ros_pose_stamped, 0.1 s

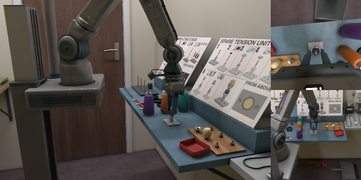R 463 -182 60, 0 1 -100, -17 99 1, 34. Base. Camera 255 -1034 365, 7 97 -25, 100 -7 -1
pose: {position: {x: 0.4630, y: -0.1823, z: 0.0604}, orientation: {x: -0.086, y: 0.996, z: 0.004, w: 0.000}}
gripper: {position: 0.0338}
base: {forward: 0.0000, left: 0.0000, turn_left: 0.000}

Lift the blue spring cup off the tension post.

pose: {position: {x: 0.4629, y: -0.1823, z: 0.0607}, orientation: {x: -0.086, y: 0.996, z: 0.004, w: 0.000}}
gripper: {position: 0.0000}
